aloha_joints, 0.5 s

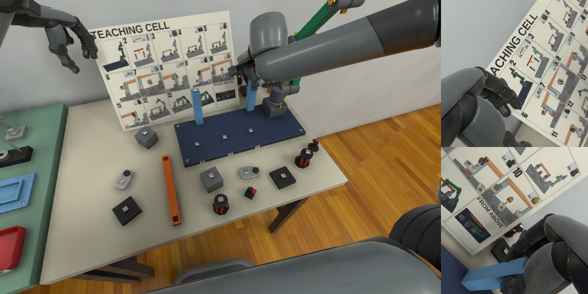R joints 111 71 -122 117 56 -51 70, 619 -216 133, 3 -28 -96, 99 14 -1, 18, tips 17 29 123, 25 63 124, 6 62 125, -14 42 56. L joints 49 50 -16 105 60 -92 19, 633 224 253, 0 0 -100, -93 37 0, 45, tips 17 -16 123, 26 -78 124, 6 -77 125, -13 -40 66. Torso joints 539. Base. Head -11 54. Camera 122 -14 523, 57 -12 -81, -20 -98 0
[0.847, 0.877, -0.282, 1.829, 1.043, -1.605, 0.324, 0.47, 0.017, -0.016, 0.123, 0.026, -0.078, 0.124, 0.006, -0.077, 0.125, -0.013, -0.040, 0.066, 1.936, 1.244, -2.125, 2.045, 0.986, -0.895, 1.220, 0.18, 0.017, 0.029, 0.123, 0.025, 0.063, 0.124, 0.006, 0.062, 0.125, -0.014, 0.042, 0.056, 0.539, 0.000, 0.000, 0.000, -0.199, 0.947]

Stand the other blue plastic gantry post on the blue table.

[0.846, 0.877, -0.281, 1.830, 1.043, -1.605, 0.324, 0.47, 0.017, -0.016, 0.123, 0.026, -0.077, 0.124, 0.006, -0.077, 0.124, -0.013, -0.040, 0.067, 1.930, 1.242, -2.125, 2.047, 0.975, -0.895, 1.229, 0.03, 0.021, 0.064, 0.107, 0.024, 0.045, 0.117, 0.006, 0.044, 0.115, -0.013, 0.042, 0.057, 0.539, 0.000, 0.000, 0.000, -0.199, 0.947]
